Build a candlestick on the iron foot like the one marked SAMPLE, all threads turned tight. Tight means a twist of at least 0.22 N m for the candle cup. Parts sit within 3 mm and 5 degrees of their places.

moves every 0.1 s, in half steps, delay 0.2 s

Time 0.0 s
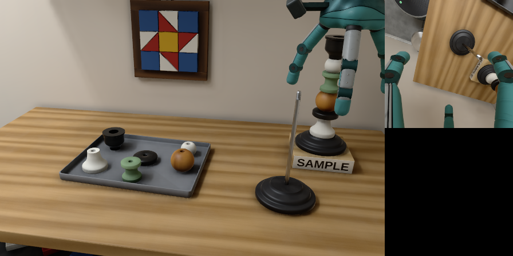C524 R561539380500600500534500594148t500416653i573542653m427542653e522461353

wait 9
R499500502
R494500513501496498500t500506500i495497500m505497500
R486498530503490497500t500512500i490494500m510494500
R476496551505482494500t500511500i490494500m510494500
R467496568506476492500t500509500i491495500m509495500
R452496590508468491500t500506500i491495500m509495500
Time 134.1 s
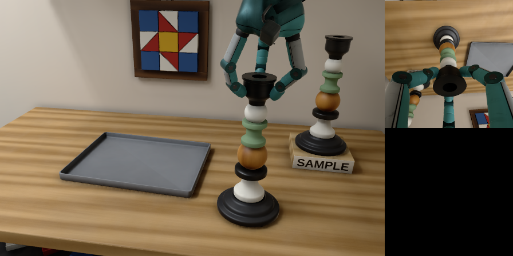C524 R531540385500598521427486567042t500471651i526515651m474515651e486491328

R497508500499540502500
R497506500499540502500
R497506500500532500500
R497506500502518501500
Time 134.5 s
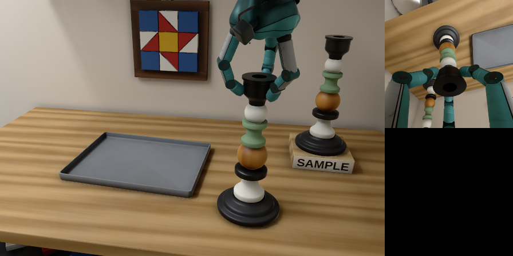C524 R531540385506598520448485584042t500471651i526515651m474515651e487484330

hold
hold
R500500500500500500500
hold
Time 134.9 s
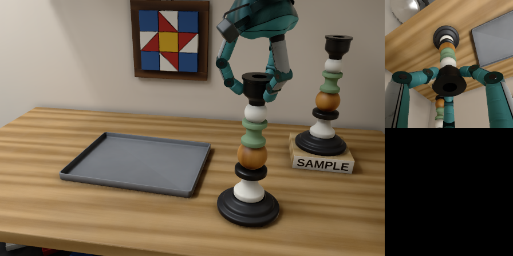C524 R531540385509598520462485591042t500471651i526515651m474515651e488479331

hold
hold
Rt500525488i467481480m533481480
Rt500512495i484491493m516491493
Rt500499500i500500501m500500501
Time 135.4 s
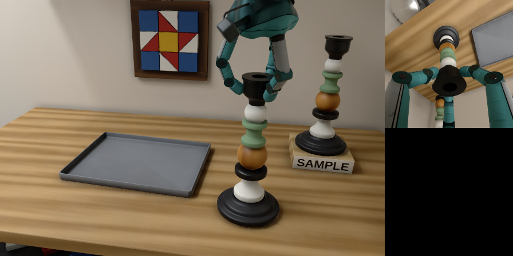C524 R531540385508598519461485591043t500470651i527515652m474515652e488479331

Rt500499500i501500500m499500500
Rt500499500i501501500m499501500
Rt500499500i501501500m499501500
Rt500497500i503501500m498501500
Rt500496500
Rt500498500
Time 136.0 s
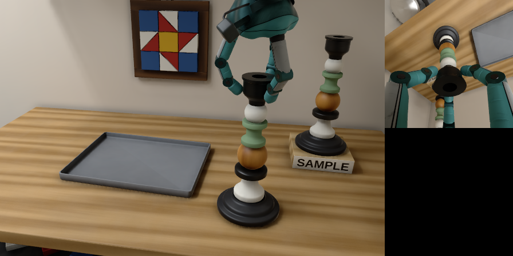C524 R531540385508598519462485591048t500468652i529517652m472516652e488480331

Rt500498500i502501500m498501500
Rt500498501m498501500
R500500500500474500500m498501500
R502502501500438500500
R501504498500414500500t500499500
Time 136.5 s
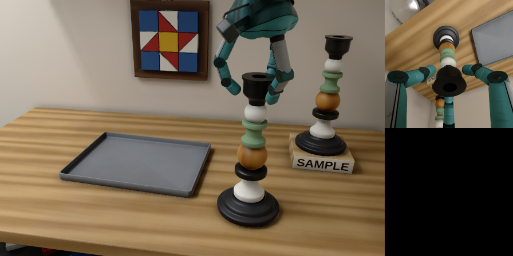C524 R531540385508598520460485591055t500464652i531518652m469518652e488480331

R503500500500398500500
R503496500500388500500
R503494500500382500500
R503496500500392500500
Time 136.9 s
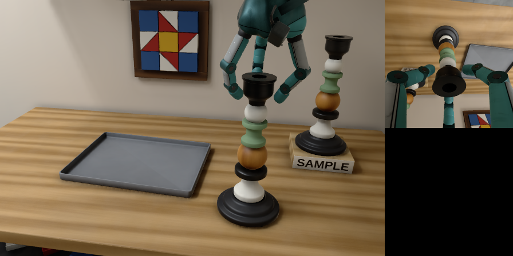C524 R530540385494598521414485548057t500463652i532518652m468518652e486493326

R503498500501434498500
R502498501501476498500
R498500499
R497500500
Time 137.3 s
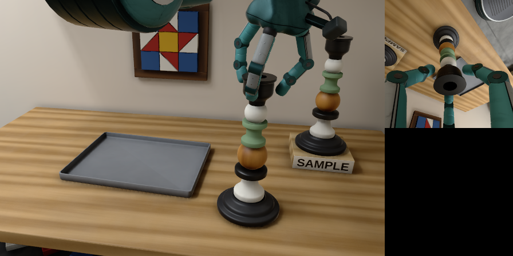C524 R531539385484598514402485490057t500463652i532518652m468518652e489498322

hold
hold
Rt500506500i495497500m505497500
Rt500511500i490494500m510494500
Rt500512500i490494500m510494500
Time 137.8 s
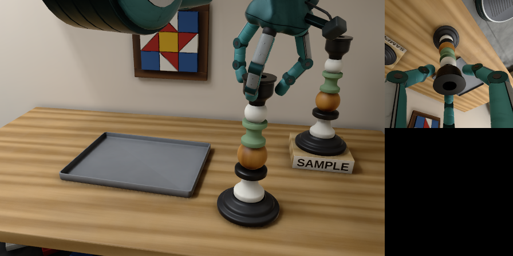C524 R531539385484598514402485490057t500463652i532518652m468518652e488499322

Rt500503499i495497499m505497499
Rt500514493i480489490m519489490
Rt500526486i467481479m533481479
Rt500530484i463479475m536479475
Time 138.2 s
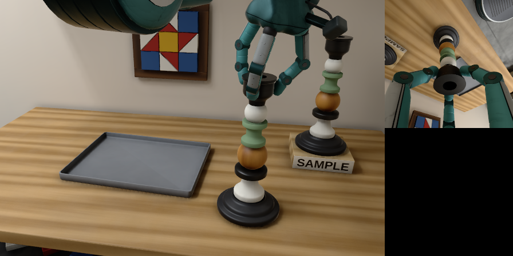C524 R531539385484598514402485490045t500469653i527516653m473515653e488499322

hold
R500502500500510500500t500528486
R498506499500524500500
R498508499500534500500
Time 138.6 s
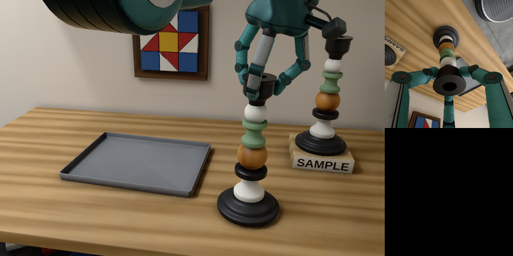C524 R531540385484598514402485490042t500471651i526515652m475515652e488499322

R498508499500538500500
R498508499499540502500
R498508499499540502500
R498508499499540502500
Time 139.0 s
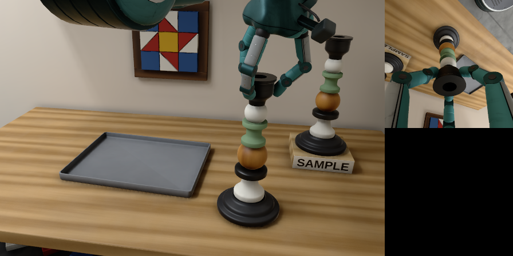C524 R531540385488598517402486511042t500471651i525515651m475515652e487498323

R498508499500540500500
R498508499502534501500
R498508499500524503500
R498508499499516502500
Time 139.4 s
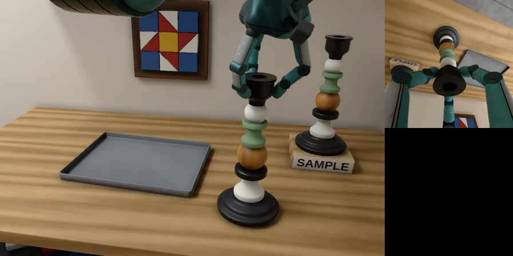C524 R531540385493598520409486538041t500471651i525515651m475515652e486496325

R498508499499514502500
R498508499500514500500
R498508499500514500500
R498508499499520502500
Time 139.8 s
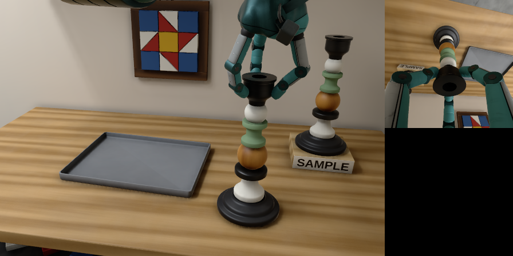C524 R531540385496598521415485550042t500471651i525515651m475515652e486494326

R498508499500530503500
R497508500500538503500
R497508500500540500500
R497508500500540500500
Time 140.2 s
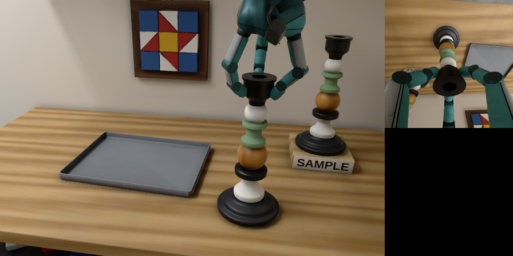C524 R531540385498598521423485562041t500471651i525515651m475515652e486492327

R497508500499540502500
R497508500499534502500
R497508500500524500500
R498508499502518501500
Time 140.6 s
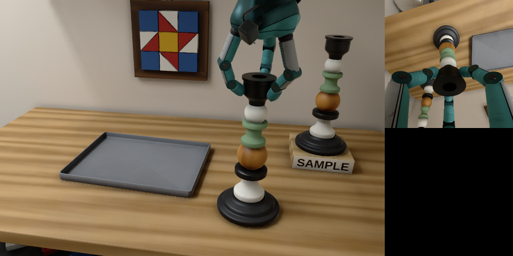C524 R530540385505598521443485581041t500471651i525515651m475515652e487486329

R500500500500500500500
hold
hold
hold
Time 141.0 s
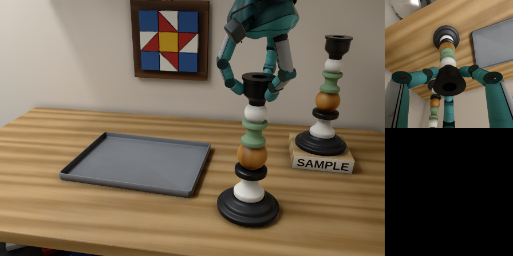C524 R530540385507598520451486586042t500471651i525515651m475515652e487484330

hold
R500504500502508501500
R498506499502516501500
R497508500502520501500
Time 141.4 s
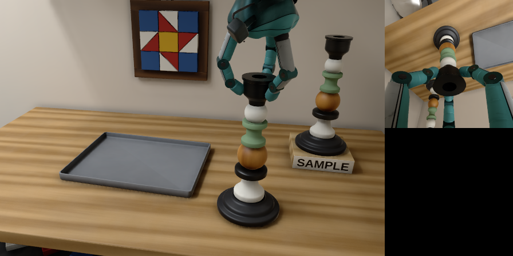C524 R530540385507598520450486586042t500471651i525515651m475515652e487484330

R497508500499518502500
R497508500499512502500
hold
hold
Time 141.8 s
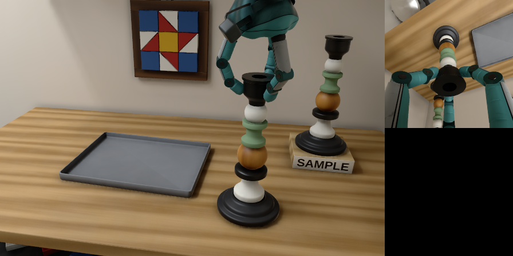C524 R530540385508598519460485590041t500471651i525515651m475515652e488479332

R500500500500500500500
hold
hold
hold
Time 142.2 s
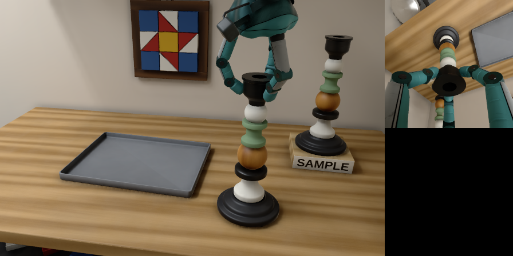C524 R530540385508598519461486591041t500471651i525515651m475515652e488478332

Rt500524489i469482481m531482481
Rt500510496i486492494m514492494
Rt500499500i500500501m500500501
Rt500499500i501500500m499500500
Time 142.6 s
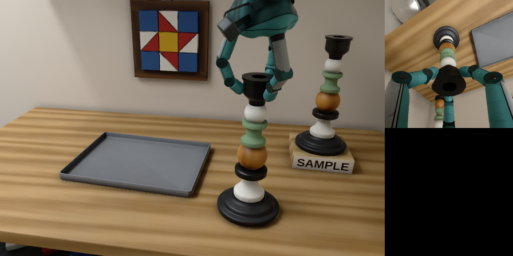C524 R530540385508598519461486591042t500471651i525515651m475515652e488478332

Rt500499500i501501500m499501500
Rt500499500i501501500m499501500
Rt500496500i503502500m497502500
Rt500496500
Ri503502500
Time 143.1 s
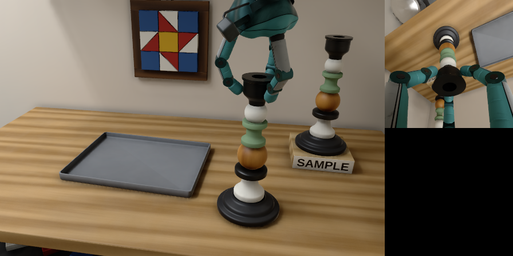C524 R530540385508598519461486591048t500468651i528516652m472516652e488479332

Rm498501500
R500500500500498500500t500499501i502501500m498501500
R502500501502480501500t500499501
R500500500502452501500t500499501
R500502497500434500500
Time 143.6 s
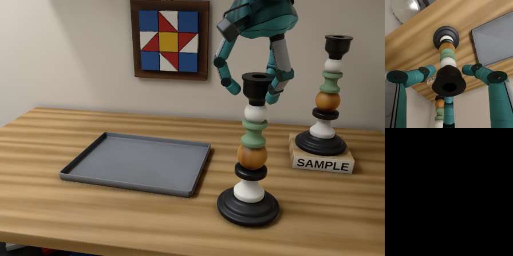C524 R530540385508598519461486591055t500464652i531518652m469518652e488479332

R501498498500418500500
R503496500500408500500
R501496498500430500500
R501498498
